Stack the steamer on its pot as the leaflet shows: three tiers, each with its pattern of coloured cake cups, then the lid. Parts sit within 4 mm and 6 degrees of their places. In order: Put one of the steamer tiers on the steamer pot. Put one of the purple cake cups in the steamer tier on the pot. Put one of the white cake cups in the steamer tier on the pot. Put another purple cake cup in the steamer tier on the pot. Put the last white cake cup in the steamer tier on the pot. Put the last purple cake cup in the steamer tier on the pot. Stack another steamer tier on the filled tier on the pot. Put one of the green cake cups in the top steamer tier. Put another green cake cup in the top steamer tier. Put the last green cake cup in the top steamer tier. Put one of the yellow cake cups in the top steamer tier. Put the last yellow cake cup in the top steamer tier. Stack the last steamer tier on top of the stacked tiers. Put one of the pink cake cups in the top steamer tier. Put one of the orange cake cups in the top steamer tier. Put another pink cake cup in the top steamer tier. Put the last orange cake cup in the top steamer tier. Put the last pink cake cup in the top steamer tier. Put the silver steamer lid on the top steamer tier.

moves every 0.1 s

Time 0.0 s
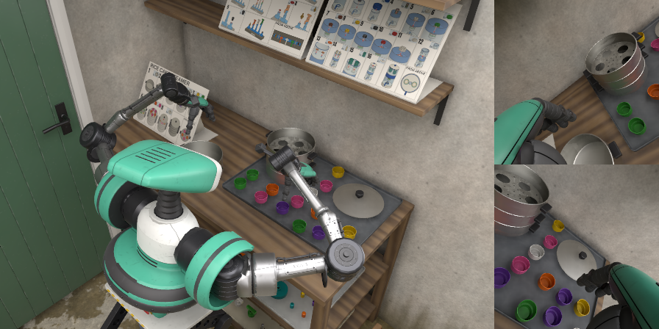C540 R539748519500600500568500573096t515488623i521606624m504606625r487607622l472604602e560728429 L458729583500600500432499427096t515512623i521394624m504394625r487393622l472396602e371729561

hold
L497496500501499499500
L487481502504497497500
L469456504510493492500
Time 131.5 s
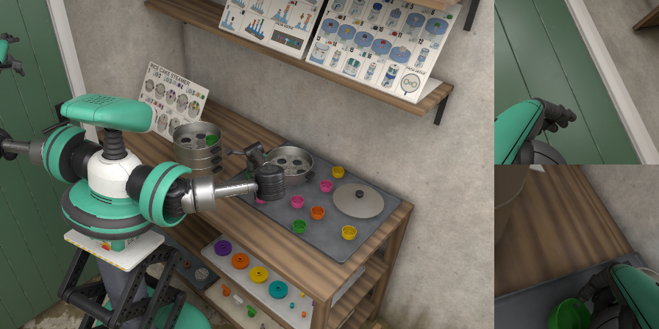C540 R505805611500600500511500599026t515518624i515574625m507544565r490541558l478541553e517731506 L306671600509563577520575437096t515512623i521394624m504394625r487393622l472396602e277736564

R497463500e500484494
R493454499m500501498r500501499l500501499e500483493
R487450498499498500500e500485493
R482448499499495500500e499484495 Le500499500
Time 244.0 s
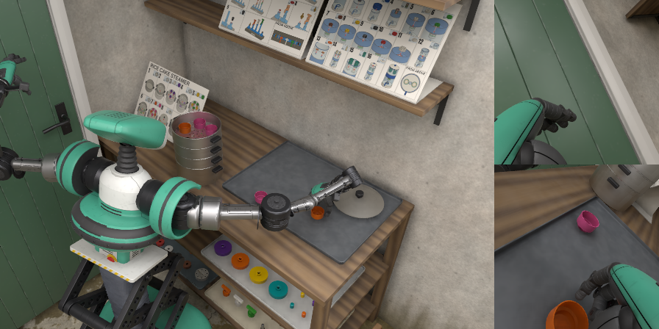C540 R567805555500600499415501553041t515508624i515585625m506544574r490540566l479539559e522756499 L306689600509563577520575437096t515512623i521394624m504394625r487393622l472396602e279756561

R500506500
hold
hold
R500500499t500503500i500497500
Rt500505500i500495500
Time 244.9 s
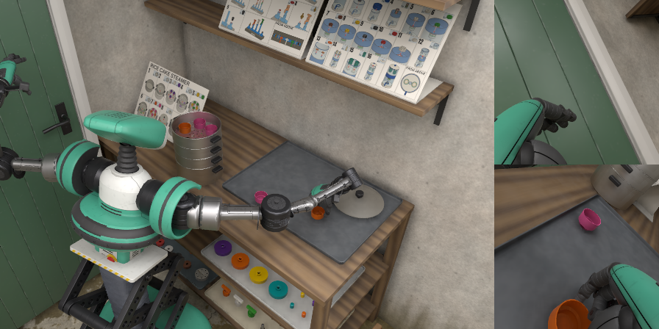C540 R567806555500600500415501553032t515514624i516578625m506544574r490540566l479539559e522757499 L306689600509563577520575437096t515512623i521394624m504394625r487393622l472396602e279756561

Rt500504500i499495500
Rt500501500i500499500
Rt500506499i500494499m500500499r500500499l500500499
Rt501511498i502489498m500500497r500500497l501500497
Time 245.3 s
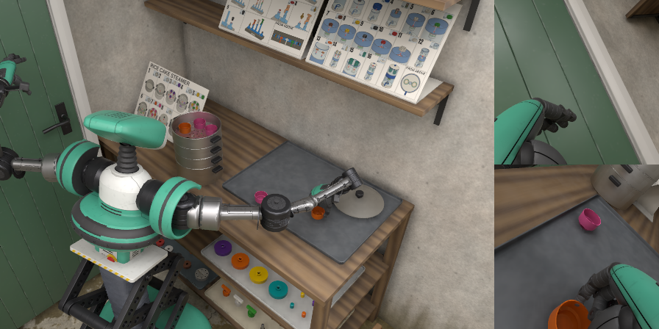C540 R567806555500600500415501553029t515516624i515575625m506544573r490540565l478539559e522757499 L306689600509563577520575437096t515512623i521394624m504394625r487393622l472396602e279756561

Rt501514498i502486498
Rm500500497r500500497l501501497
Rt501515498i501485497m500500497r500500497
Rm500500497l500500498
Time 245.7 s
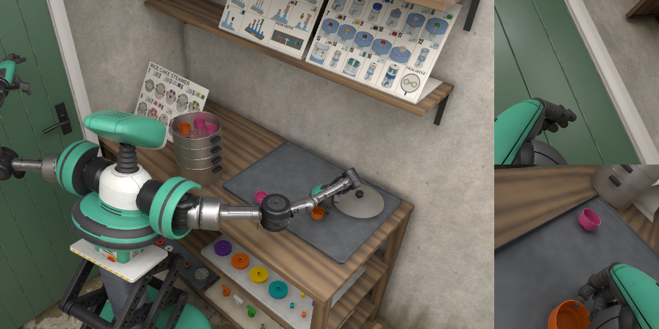C540 R567806555500600500415501553027t515517624i516574625m506544569r490540561l479540555e522757499 L306689600509563577520575437096t515512623i521394624m504394625r487393622l472396602e279756561

Rm500500497r500500497l500500498
R500498500
R500488500m500500497r500501497l500501498
R499477501500499500500
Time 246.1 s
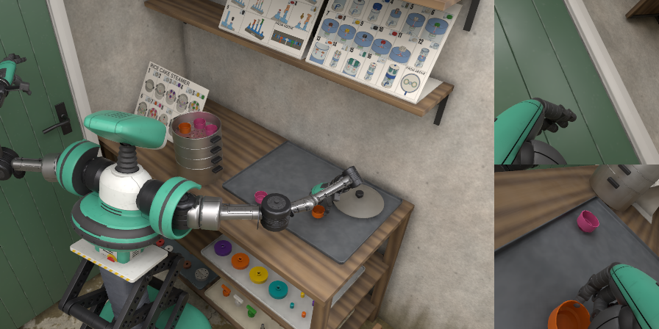C540 R567803555500600500415501553027t515517624i515574625m506544566r490540558l479541553e522756499 L306689600509563577520575437096t515512623i521394624m504394625r487393622l472396602e279756561

R492467505500496500500m500500497l500501498
R483463510500491501500m500501498r500501499
R472464515500487501500e500488500
R463469520500484500500e499489497
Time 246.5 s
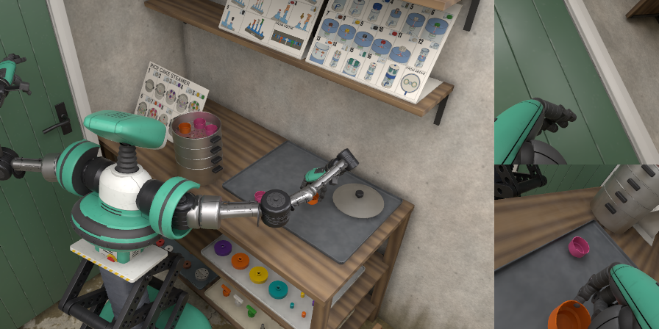C540 R559788559500600500408500540027t515517624i515574625m506545563r490541557l478541551e522752499 L306689600509563577520575437096t515512623i521394624m504394625r487393622l472396602e279756561

R458472521500483500500m500500499r499501499l500501499
R457473521500482501500
R457473522500482501500
R457474522500482501500
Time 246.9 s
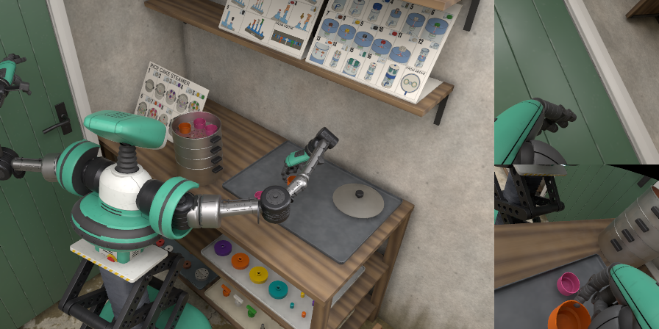C540 R540777568501600500401501515027t515517624i515574625m506545562r490542556l478542551e522749501 L306689600509563577520575437096t515512623i521394624m504394625r487393622l472396602e279756561

R457474521500482501500
R457473521500483501500
R457473521500483501500
R456473520500482501500
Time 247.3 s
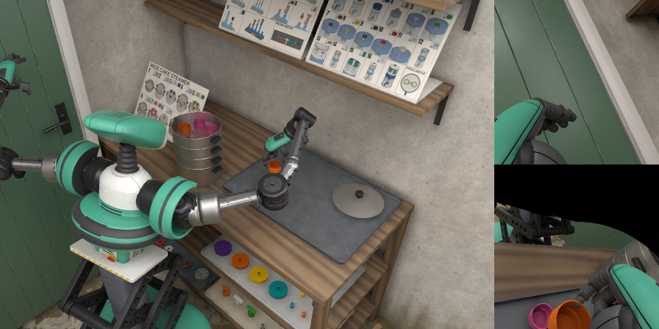C540 R522766577501600500401501489027t515517624i515574625m506545562r490542556l478542551e520742508 L306689600509563577520575437096t515512623i521394624m504394625r487393622l472396602e279756561

R456473519501482501500
R456473519501483501500
R457474519500484501500e484468524
R456474519500486501500e481467523
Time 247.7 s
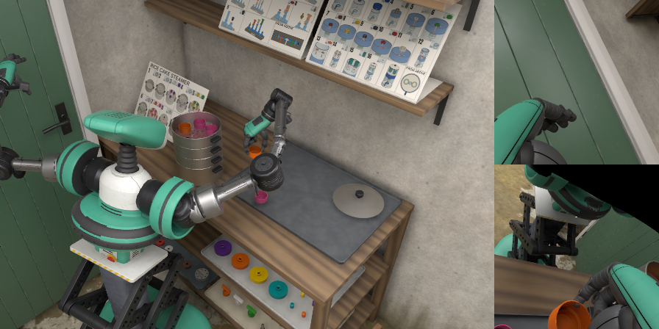C540 R504755585500600500406500465027t515517624i515574625m506545562r490542556l478542551e515730518 L306689600509563577520575437096t515512623i521394624m504394625r487393622l472396602e279756561

R456474519500492501500e481472522
R456474519
R455476520
R454479520501500500500
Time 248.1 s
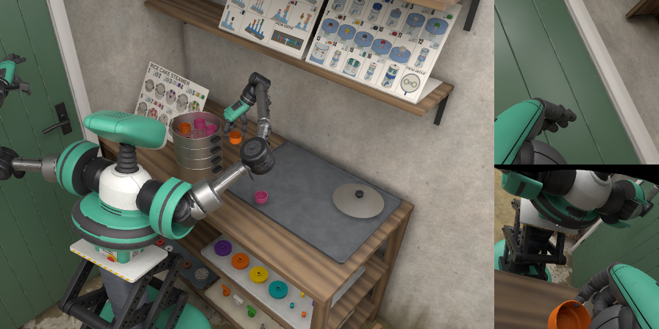C540 R484744593500600500408500461027t515517624i515574625m506545562r490542556l478542551e508721527 L306689600509563577520575437096t515512623i521394624m504394625r487393622l472396602e279756561

R453483521e480486522
R453486522t500515497r500501500e477486524
R453494524e479496527
R454502526e481506529
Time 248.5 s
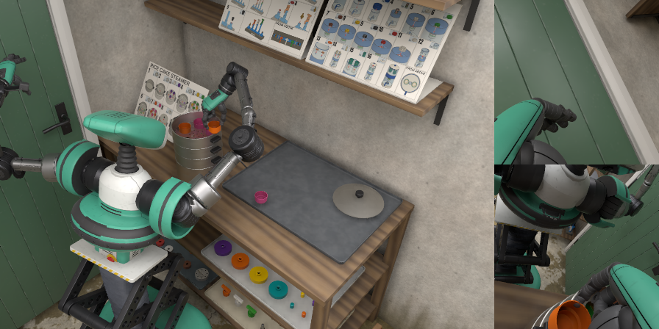C540 R464740603500600500408500461027t515517624i515574625m506545562r490543556l478542551e499717537 L306689600509563577520575437096t515512623i521394624m504394625r487393622l472396602e279756561

R460509525e482507527
R468512521e486511523
R482508512e493509514
R494503504
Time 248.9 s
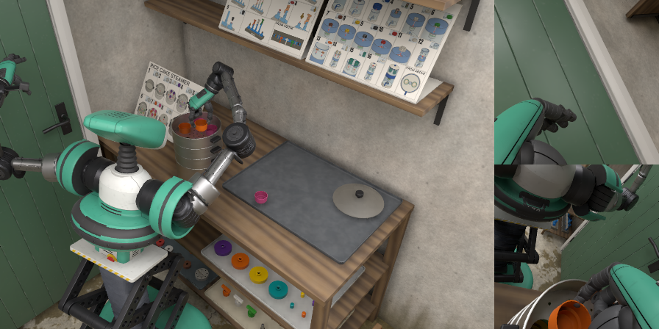C540 R453744610500600500408500461027t515517624i515574625m506545562r490543556l478542551e493720547 L306689600509563577520575437096t515512623i521394624m504394625r487393622l472396602e279756561

hold
hold
R501505499
R501511499
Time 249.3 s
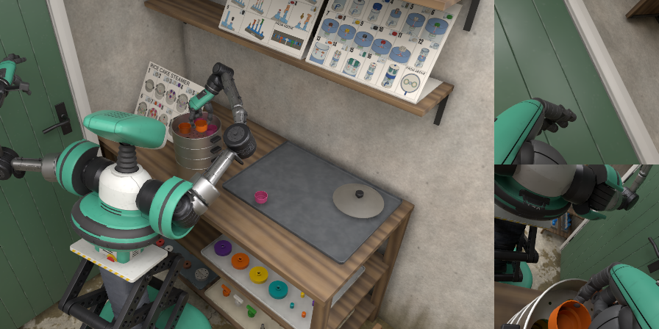C540 R453745610500600500408500461027t515517624i515574625m506545562r490543556l478542551e494721547 L306689600509563577520575437096t515512623i521394624m504394625r487393622l472396602e279756561

R501518499
R501523499
R500524499
R500522500e506507498
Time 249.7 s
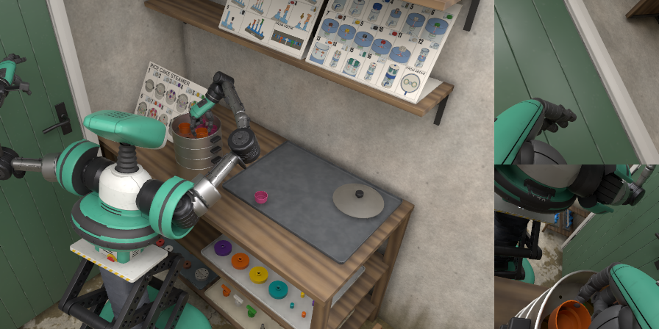C540 R454755610500600500408500461027t515517624i515574625m506545562r490543556l478542551e497725546 L306689600509563577520575437096t515512623i521394624m504394625r487393622l472396602e279756561

R500518500e504504499
R500513500e503504500
R500510499e502502500
R500508499e503503498
